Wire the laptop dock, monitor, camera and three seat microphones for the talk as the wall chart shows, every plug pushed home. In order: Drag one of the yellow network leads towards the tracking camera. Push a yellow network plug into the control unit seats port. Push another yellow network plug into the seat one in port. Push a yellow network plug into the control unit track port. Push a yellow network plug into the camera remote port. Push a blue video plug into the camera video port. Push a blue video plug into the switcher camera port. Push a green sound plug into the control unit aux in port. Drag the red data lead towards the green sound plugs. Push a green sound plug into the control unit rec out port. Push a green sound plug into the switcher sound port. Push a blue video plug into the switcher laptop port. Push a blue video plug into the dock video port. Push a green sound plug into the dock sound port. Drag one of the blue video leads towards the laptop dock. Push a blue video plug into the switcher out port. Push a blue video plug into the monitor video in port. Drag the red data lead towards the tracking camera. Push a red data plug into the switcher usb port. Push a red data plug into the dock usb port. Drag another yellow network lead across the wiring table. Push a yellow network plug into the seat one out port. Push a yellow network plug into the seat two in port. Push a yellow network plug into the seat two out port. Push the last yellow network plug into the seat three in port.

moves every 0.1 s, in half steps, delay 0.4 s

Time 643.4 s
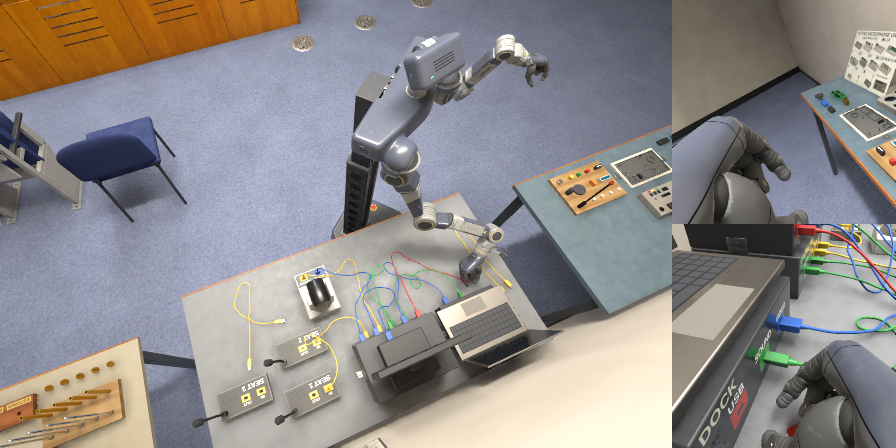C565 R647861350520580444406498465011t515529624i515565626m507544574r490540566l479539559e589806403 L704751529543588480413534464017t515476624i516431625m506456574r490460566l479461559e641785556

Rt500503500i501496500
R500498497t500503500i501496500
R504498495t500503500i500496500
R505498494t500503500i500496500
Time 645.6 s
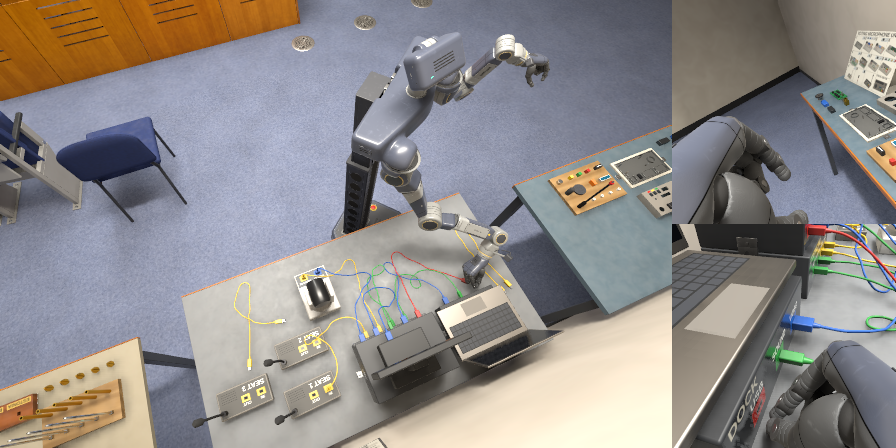C565 R650860347520580444406498465000t515540625i517551625m507544569r490541561l478540555e593803401 L704751529543588480413534464017t515476624i516431625m506456574r490460566l479461559e641785556

R498464522501492498500t500494500i499506500m500500503r500500502l500500502
R496438525502484497500t500487500i498519502m500500505
R490414515501476496500t500486500i498522501m499500505
R486396502502470494500i499515499r500500502l500500502
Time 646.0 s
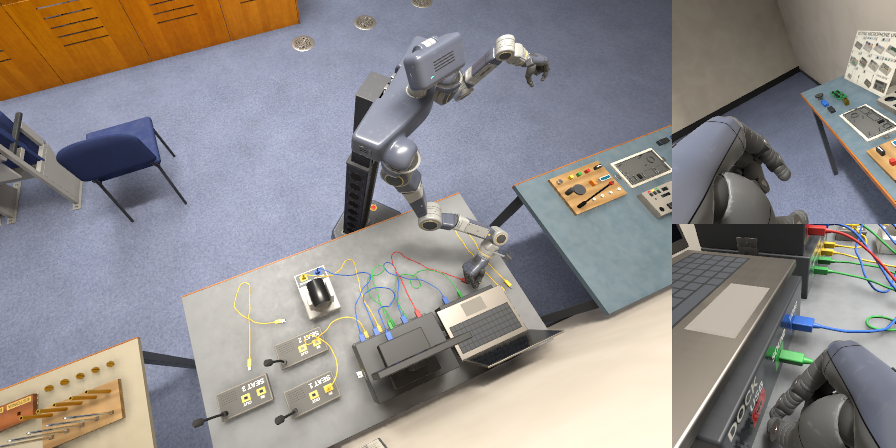C565 R650860347520580444406498465000t515539624i517550625m507544568r490541561l478540555e593803401 L704751529543588480413534464017t515476624i516431625m506456574r490460566l479461559e641785556

R480386487505466491500t500495500r500500502
R473380473503464490500r500500502
R467380464501462488500r500500502l501500501
R462384458500462490500e465508486
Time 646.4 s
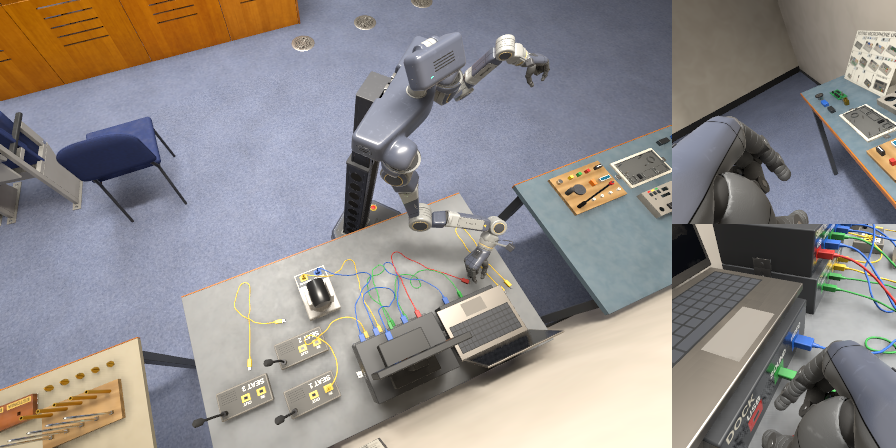C565 R650845351530580448412501452014t515526624i515567627m506544573r490541563l478540557e584809403 L704751529543588480413534464017t515476624i516431625m506456574r490460566l479461559e641785556

R459388452500462490500t500501500l501499501
R455390450500462490500
R451390449497460490500
R448394449496460492500
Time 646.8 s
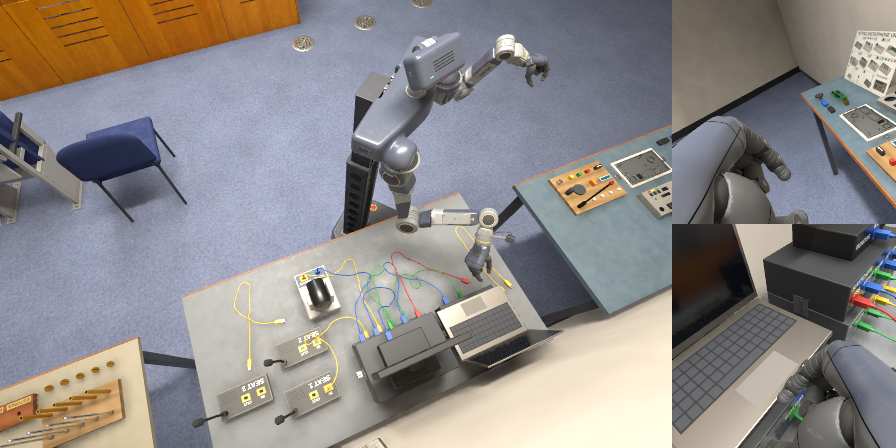C565 R645819346548579461429509430018t515523624i515570626m506544574r490541565l478540559e573813403 L704751529543588480413534464017t515476624i516431625m506456574r490460566l479461559e641785556

R445396450494462495500
R444398448491460498500
R441400449488460506500e508458415
R437400451483460512500e500448406
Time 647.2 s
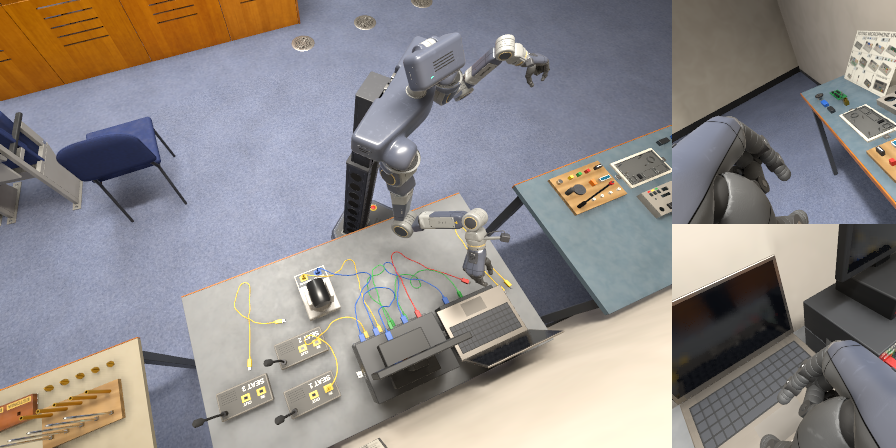C565 R636796336563575478453513413018t515524624i515570626m506544574r490540566l479539559e570813398 L704751529543588480413534464017t515476624i516431625m506456574r490460566l479461559e641785556

R433402453476458517500
R432406460471458521500
R433414468466462524500
R435426479462470529500
